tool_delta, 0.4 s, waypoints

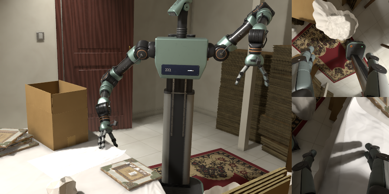R -187 690 1607, 22 78 -58, -49 -42 -76, 124, tips 0 -71 146, 12 70 147, -12 70 147. L 551 293 1548, 1 100 -1, -99 1 12, 126, tips 0 75 145, 12 -74 147, -12 -74 147. Camera 679, 1 24 97, 100 -3 0

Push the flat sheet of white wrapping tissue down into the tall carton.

R502492499500500500499t500500500i500500500m500500500 L500500500500500500500
